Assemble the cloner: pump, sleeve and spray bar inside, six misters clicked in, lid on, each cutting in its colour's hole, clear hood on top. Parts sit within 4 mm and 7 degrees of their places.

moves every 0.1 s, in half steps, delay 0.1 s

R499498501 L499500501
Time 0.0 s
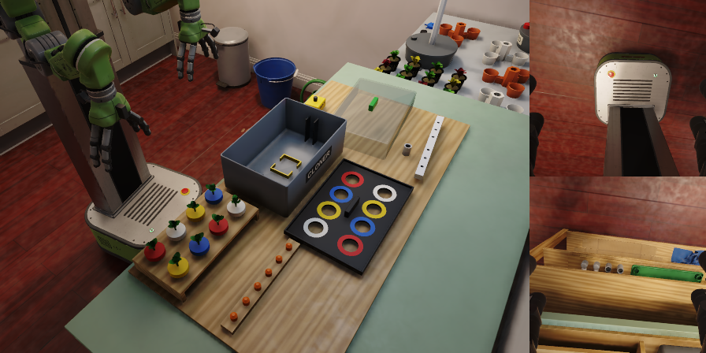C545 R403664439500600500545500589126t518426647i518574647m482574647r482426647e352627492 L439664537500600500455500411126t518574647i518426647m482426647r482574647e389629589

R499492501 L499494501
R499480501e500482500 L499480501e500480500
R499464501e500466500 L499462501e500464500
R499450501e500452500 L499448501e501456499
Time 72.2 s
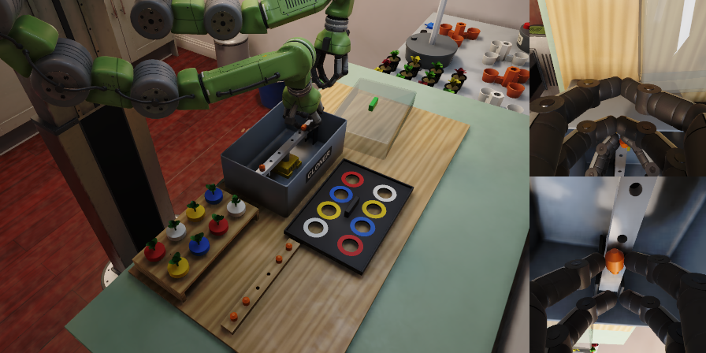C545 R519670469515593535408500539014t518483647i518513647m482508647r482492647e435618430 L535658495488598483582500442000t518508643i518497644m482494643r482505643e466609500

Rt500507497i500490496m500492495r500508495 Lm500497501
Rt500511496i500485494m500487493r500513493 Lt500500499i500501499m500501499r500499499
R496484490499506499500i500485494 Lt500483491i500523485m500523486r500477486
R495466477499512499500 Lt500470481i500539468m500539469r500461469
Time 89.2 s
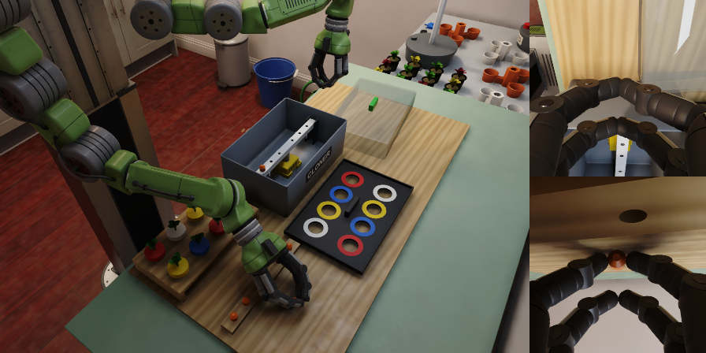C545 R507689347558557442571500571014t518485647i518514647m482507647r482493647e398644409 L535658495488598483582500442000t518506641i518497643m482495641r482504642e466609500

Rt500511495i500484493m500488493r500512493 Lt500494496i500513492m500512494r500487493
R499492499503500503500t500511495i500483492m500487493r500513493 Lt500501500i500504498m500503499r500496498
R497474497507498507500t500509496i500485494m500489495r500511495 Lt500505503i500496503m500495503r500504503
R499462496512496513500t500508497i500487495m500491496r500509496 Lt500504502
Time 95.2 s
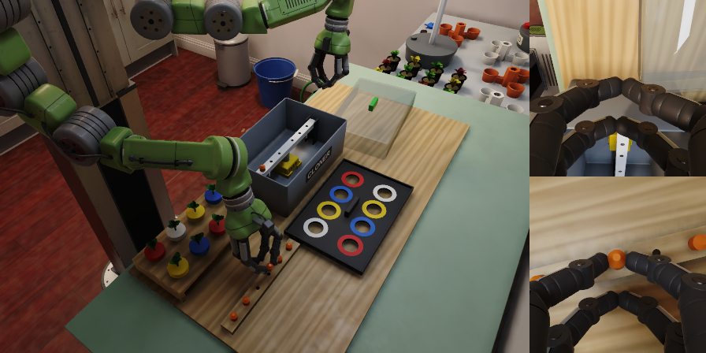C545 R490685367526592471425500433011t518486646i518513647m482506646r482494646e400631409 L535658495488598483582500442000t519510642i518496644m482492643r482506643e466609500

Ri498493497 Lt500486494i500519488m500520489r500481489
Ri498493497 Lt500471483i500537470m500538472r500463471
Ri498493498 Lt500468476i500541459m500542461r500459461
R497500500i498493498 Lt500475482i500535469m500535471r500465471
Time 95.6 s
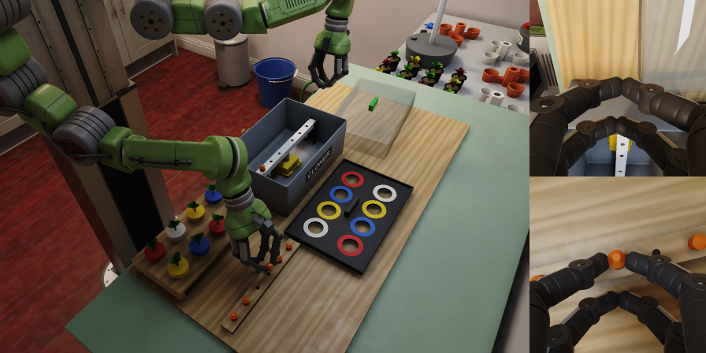C545 R490685367526592471425500433011t518486646i518513646m482506646r482494646e400631409 L535658495488598483582500442000t519508642i518498643m482494642r482504642e466609500

Ri498493498 Lt500481488i500528478m500528480r500473480
Ri498493497 Lt500488493i500521486m500520488r500480488
Ri498493497 Lt500495497i500512493m500511494r500489494
Ri498493497 Lt500501500i500503499m500503499r500497499
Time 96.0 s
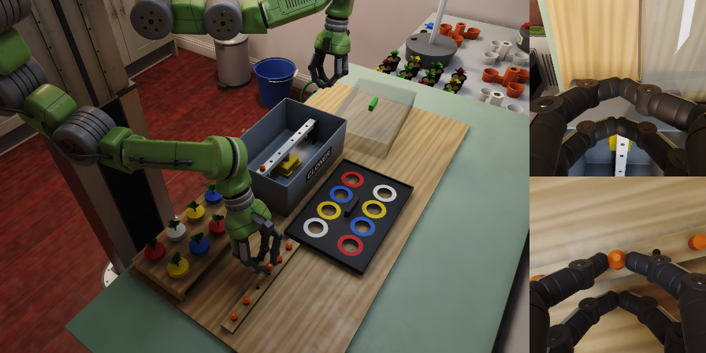C545 R490685367526592471425500433011t518487646i518513647m482506646r482494646e400631409 L535658495488598483582500442000t519507641i518497643m482495642r482504642e466609500

Ri498493497 Lt500505503i500496503m500496503r500505503
Ri498493498 Lt500504502
Ri498493498 Lt500502501r500502501
Ri498493498 Lt500485492i500521486m500521487r500479487
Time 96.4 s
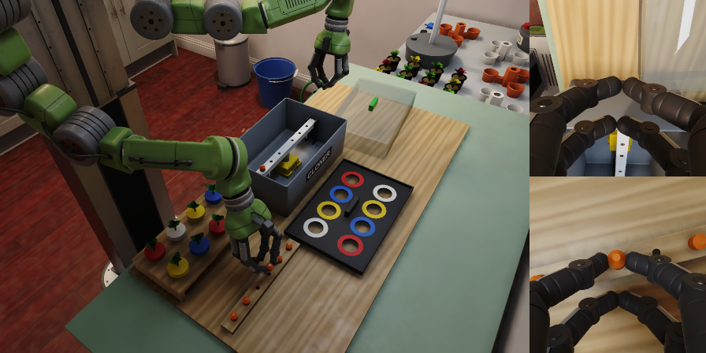C545 R490685367526592471425500433011t518486646i518513646m482506646r482494646e400631409 L535658495488598483582500442001t519512644i518494645m482491644r482508644e466609500

Ri498493497 Lt500471482i500539468m500539470r500461470
Ri498493497 Lt500468477i500541460m500541462r500459462
Ri498493497 Lt500475483i500534470m500534472r500466472
Ri498493497 Lt500482488i500528479m500527480r500474481
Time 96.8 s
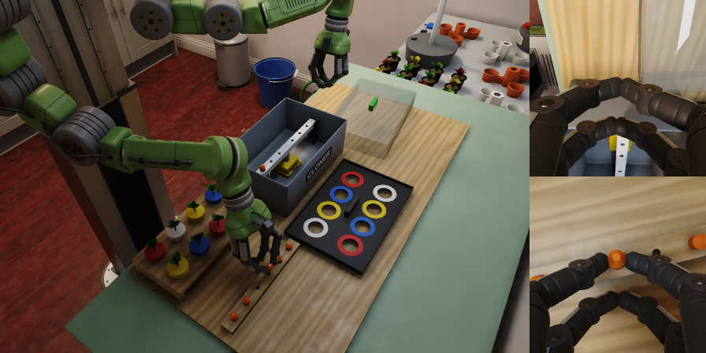C545 R490685367526592471425500433011t518486646i518513647m482506646r482494646e400631409 L535658495488598483582500442000t519507642i518498643m482495642r482504641e466609500

Ri498493497 Lt500489493i500520487m500519488r500482489
Ri498493498 Lt500496497i500511494m500511494r500490495
Ri498493498 Lt500501500i500502499m500502499r500499500
Ri498493498 Lt500505503i500496503m500496503r500505503
Ri498493497 Lt500504502
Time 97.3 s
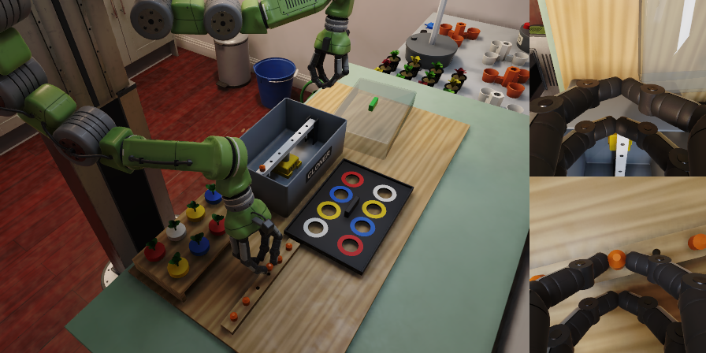C545 R490685367526592471425500433011t518487646i518513647m482506646r482494646e400631409 L535658495488598483582500442000t519509642i518497644m482493643r482505642e466609500

Ri498493497 Lt500502501
Ri498493497 Lt500484492i500521486m500522487r500479487
Rt501505498i498493497 Lt500470482i500539467m500539469r500461470
Ri497493498 Lt500469478i500540461m500541463r500460464
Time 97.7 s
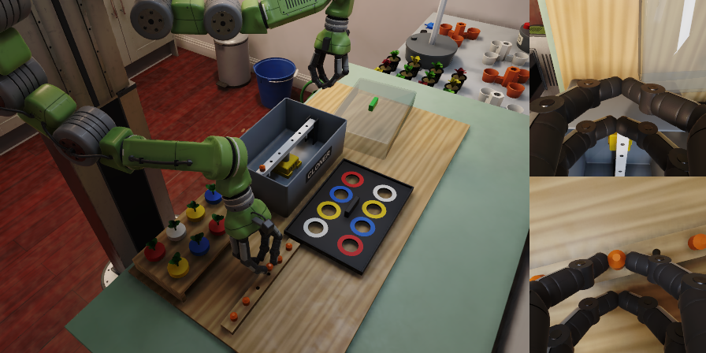C545 R490685367526592471425500433011t518486646i518513646m482506646r482494646e400631409 L535658495488598483582500442000t519508642i518498643m482494643r482505642e466609500

Ri497493498 Lt500477485i500533472m500533474r500467475
Ri497493498 Lt500484489i500526480m500526482r500475483
Ri498492497 Lt500490494i500519488m500518489r500483490
Ri498492497 Lt500497498i500510495m500509496r500492496
Ri498492497 Lt500503501i500501500m500500501r500501501
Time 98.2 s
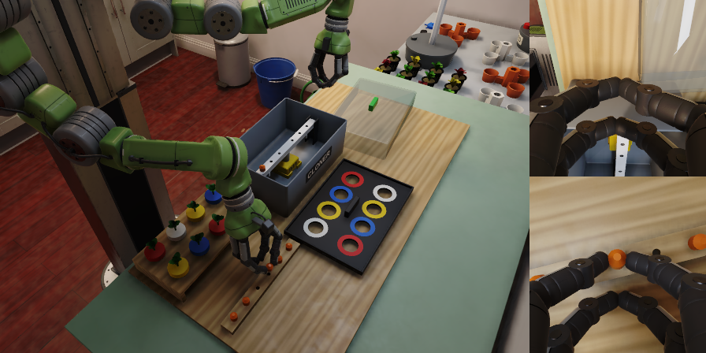C545 R490685367526592471425500433011t519487646i518513647m482506646r482494646e400631409 L535658495488598483582500442000t519506641i518497643m482494642r482504641e466609500

Ri498493497 Lt500505503i500496503m500496503r500505503
Ri498493497 Lt500504502i500496502m500497502
Ri498493497 Lt500499500i500502499m500502499r500498499
Ri498493497 Lt500482490i500525483m500525484r500475484
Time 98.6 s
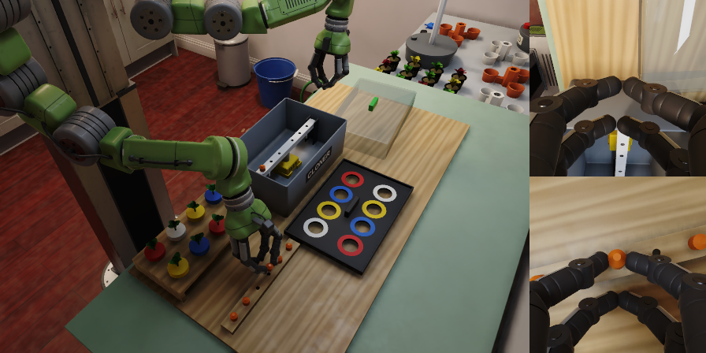C545 R490685367526592471425500433011t519487646i518513646m482506646r482494646e400631409 L535658495488598483582500442002t519512644i518494645m482491645r482508644e466609500

Ri498493497 Lt500469480i500540465m500540467r500459467
Ri498493498 Lt500470478i500539463m500540464r500460465
Ri498493498 Lt500477485i500532473m500533474r500468475
Ri498493498 Lt500483489i500526481m500526482r500476483
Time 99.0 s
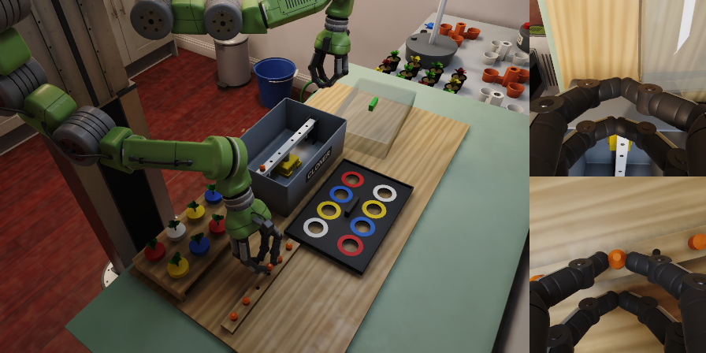C545 R490685367526592471425500433011t519487646i518513646m482506646r482494646e400631409 L535658495488598483582500442000t519507642i518498643m482494642r482504641e466609500

Ri498492497 Lt499490494i500518489m500518489r500484490
Ri499492497 Lt499496498i500509495m500509495r500492496
Ri499492497 Lt500502501i500500501m500500501r500501501
Ri499492497 Lt500505502i500496503m500496502r500505503
Ri499492497 Lm500497502
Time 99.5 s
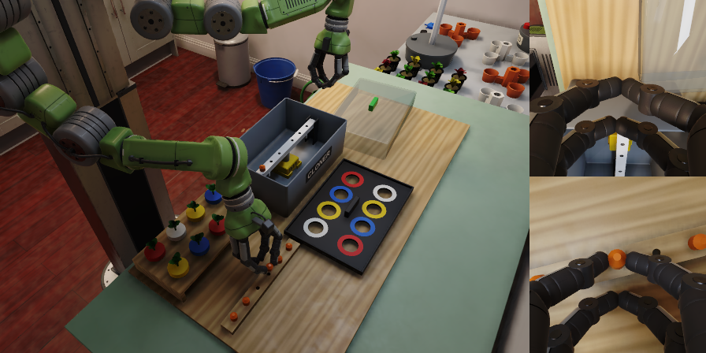C545 R490685367526592471425500433011t519487646i518513647m482506646r482494646e400631409 L535658495488598483582500442000t518510642i518496644m482493643r482506643e466609500

Rt499505498i499492497 Lt500499500i500502499m500503499r500498499
Ri499492497 Lt500482491i500525484m500525485r500475485
Lt500469480i500540465m500540467r500460467
Lt500470478i500539462m500540464r500460464
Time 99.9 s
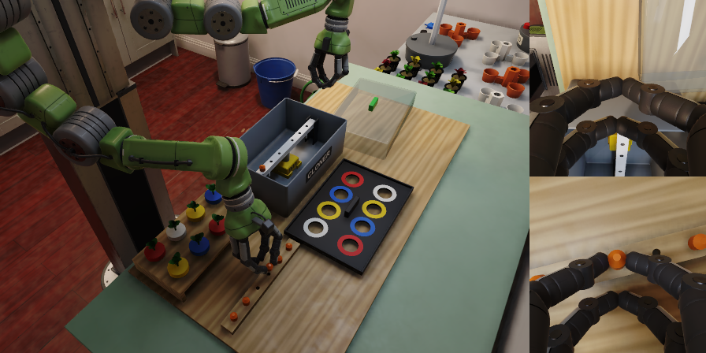C545 R490685367526592471425500433011t518487646i518513647m482506646r482494646e400631409 L535658495488598483582500442000t518509642i518498644m482494643r482505642e466609500

Lt500477484i500533472m500533474r500467474
Lt500483490i500526481m500526483r500475483
Lt500490494i500518488m500518489r500483489
Lt500496498i500509495m500509496r500492496
Ri499492497 Lt500503502i500500501m500500501r500500501
Ri499492497 Lt500505503i500496503m500496503r500504503
Ri499492497 Lt500504502
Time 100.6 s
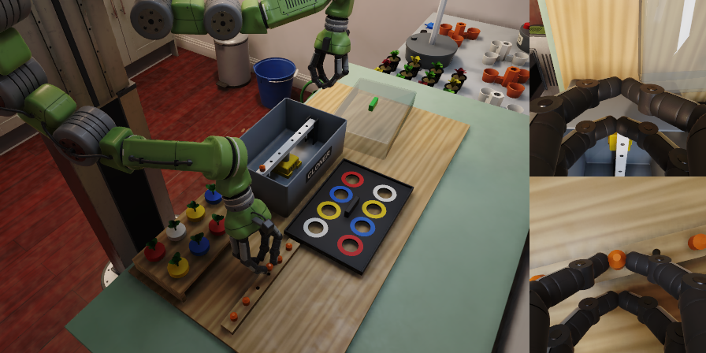C545 R490685367526592471425500433011t518487646i518513647m482506646r482494646e400631409 L535658495488598483582500442000t518510643i518496644m482493643r482506643e466609500

Ri499492497 Lt500500501i500499501m500498501r500502501
Ri499492497 Lt500484493i500521488m500519489r500481489
Ri499492497 Lt500471482i500538469m500537471r500463471
Ri499492497 Lt500470479i500540463m500539466r500461466
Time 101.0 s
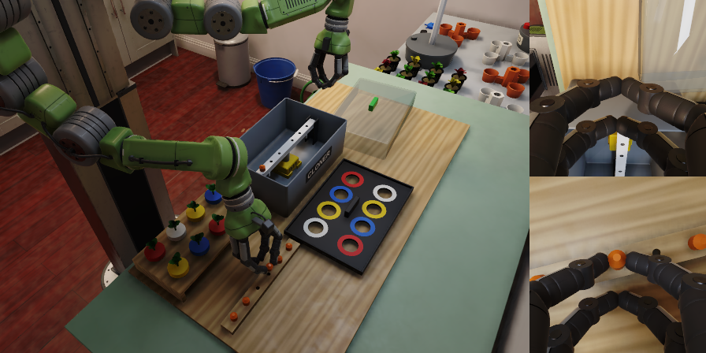C545 R490685367526592471425500433011t518487646i518513647m482506646r482494646e400631409 L535658495488598483582500442000t518508643i518497644m482494643r482505642e466609500

Ri499492497 Lt500478485i500533473m500531476r500469476
Ri499492497 Lt500484490i500525482m500523485r500477485
Ri499492497 Lt500491495i500517490m500515492r500486492
Ri499492497 Lt500498499i500507496m500506498r500495498
Ri499492497 Lt500505501i500497501m500497502r500504502
Ri499492497 Lt500505501i500496502m500496502r500504503
Ri499492497 Lr500503502
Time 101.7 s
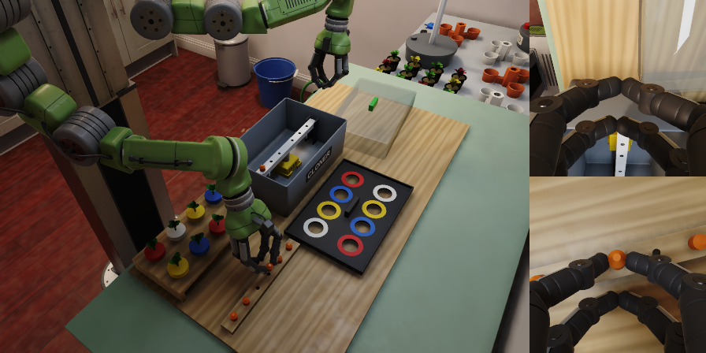C545 R490685367526592471425500433011t518487646i518513647m482506646r482494646e400631409 L535658495488598483582500442000t518510643i518495644m482492644r482507643e466609500

Ri498492497 Lt500487494i500519489m500518490r500481490
Ri498492497 Lt500472484i500537470m500537473r500463472
Ri498492497 Lt500468477i500541460m500542462r500459461
Ri498492497 Lt500475483i500535469m500535471r500465471
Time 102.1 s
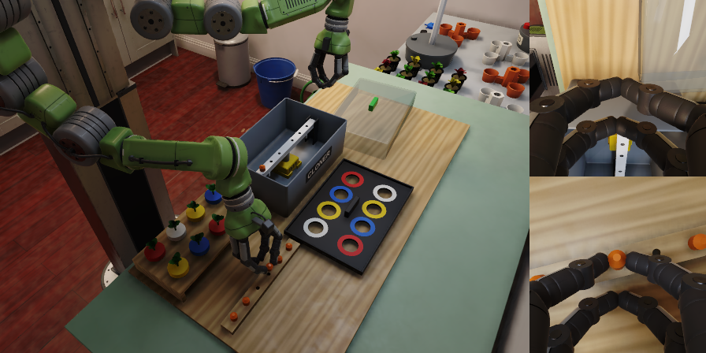C545 R490685367526592471425500433011t518487646i518513647m482506646r482494646e400631409 L535658495488598483582500442000t518507642i518498643m482495642r482504642e466609500

Ri498492497 Lt500482488i500528478m500528480r500473480
Ri498492497 Lt500488493i500521486m500520487r500480487
Ri498492497 Lt500495497i500512493m500511494r500489494
Ri498492497 Lt500501500i500504499m500502499r500497499
Ri498492497 Lt500505503i500496503m500496503r500504503
Ri498492497 Lt500504502
Ri498492497
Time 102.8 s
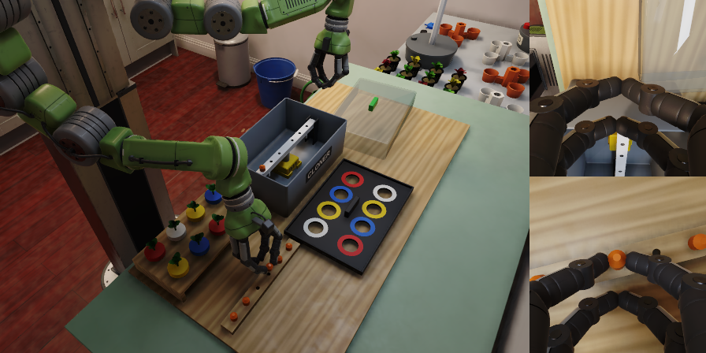C545 R490685367526592471425500433011t518487646i518513647m482506646r482494646e400631409 L535658495488598483582500442000t518509642i518497644m482493643r482505642e466609500

Ri498492497 Lt500486493i500519488m500519489r500481489
Ri498492497 Lt500472483i500538469m500538471r500463471
Ri498492497 Lt500468477i500541459m500542461r500459461
R497500500i498492497 Lt500475483i500535469m500535471r500465471
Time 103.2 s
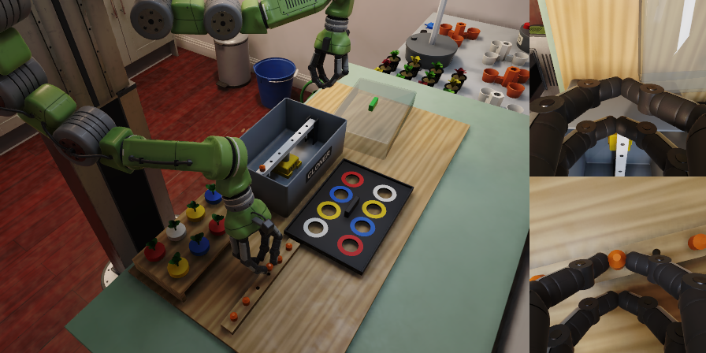C545 R490685367526592471425500433011t518487646i518513647m482506646r482494646e400631409 L535658495488598483582500442000t518507642i518498643m482494642r482504642e466609500

R496508498i498492497 Lt500482488i500529478m500528480r500473480
R496516498i498492497 Lt500489493i500521486m500520488r500481488
R499518499i498492497 Lt500495497i500513493m500511494r500489494
R499516499i498492497 Lt500501500i500503498m500503499r500497499
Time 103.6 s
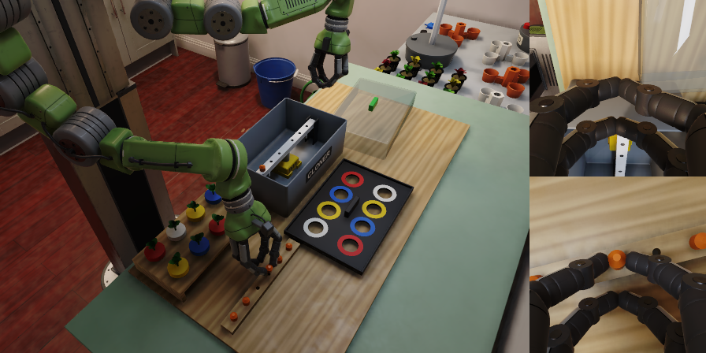C545 R490687367526592471425500433011t518487646i518513647m482506646r482494646e400632409 L535658495488598483582500442000t518507641i518497644m482495642r482504642e466609500

R497516500i498492497 Lt500505503i500496503m500496503r500504503
R497512500i498492497 Lt500504502i500496502
R497506500i498492497
Ri498492497 Lt500485492i500521486m500521487r500479487
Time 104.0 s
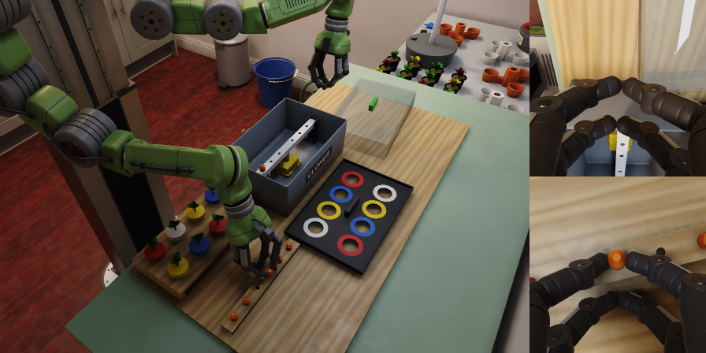C545 R490690367526592471425500433011t518487646i518513647m482506646r482494646e400632409 L535658495488598483582500442001t518511643i518494645m482491644r482508644e466609500

Ri498492497 Lt500471482i500539468m500539470r500462470
Rt501506498i498491496m500494497r500506497 Lt500468477i500541460m500541461r500459461
Rt501507498i498489496m500492497r500508497 Lt500476484i500534471m500534472r500466472
Ri498489496 Lt500482489i500528480m500527481r500473481
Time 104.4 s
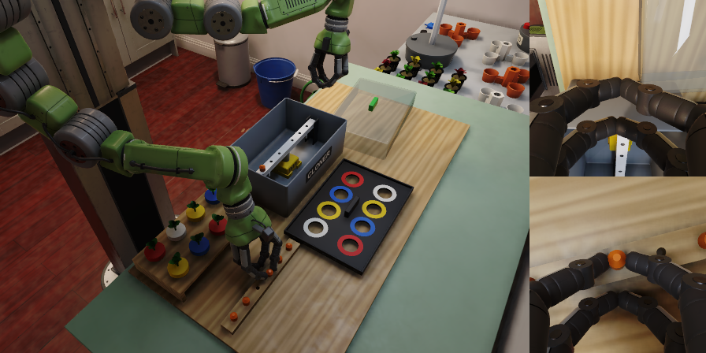C545 R490691367526592471425500433011t518487646i518513646m482506645r482494645e400632409 L535658495488598483582500442000t518506641i518498643m482495642r482504641e466609500

Ri498489496 Lt500489493i500520487m500519488r500481488
Ri498489496m500492496r500508496 Lt500495497i500511494m500510495r500490495
Rt500508497i498489496 Lt500501501i500502500m500502500r500499500
Ri498489496 Lt500505503i500496503m500496503r500505503
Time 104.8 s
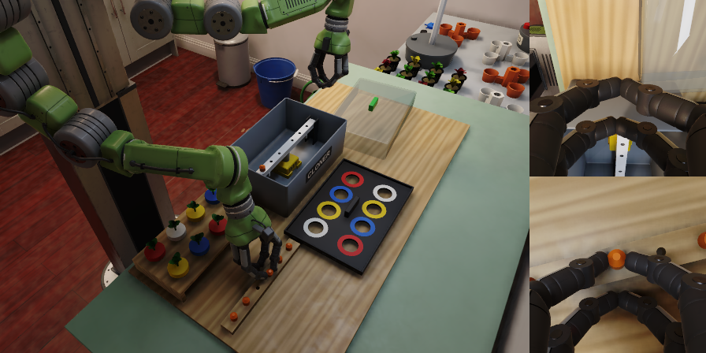C545 R490690367526592471425500433010t519487647i518513646m482506646r482494646e400632409 L535658495488598483582500442000t518508641i518497643m482494642r482504642e466609500

Ri498489496 Lt500504502
Ri498489496 Lr500502501
Ri498489496 Lt500486493i500519488m500519489r500480489
Ri498489496 Lt500472483i500537470m500538472r500463472
